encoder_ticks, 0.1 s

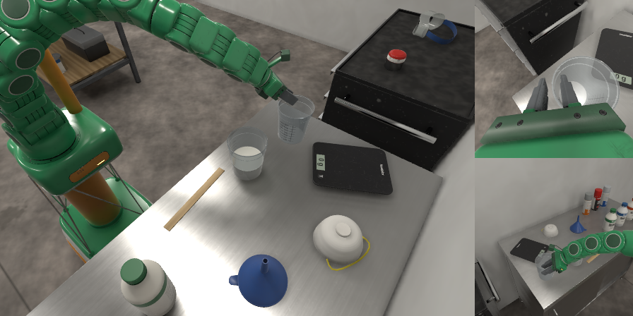R joints -7 10 -29 19 94 12 115, 664 558 1019, 44 58 -69, 83 -55 7, 28. Camera 996 -89 1575, -42 48 -77, 77 63 -2
1969,2160,1717,2260,3122,2181,3352,28

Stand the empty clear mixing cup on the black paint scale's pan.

1969,2160,1717,2260,3122,2181,3352,7
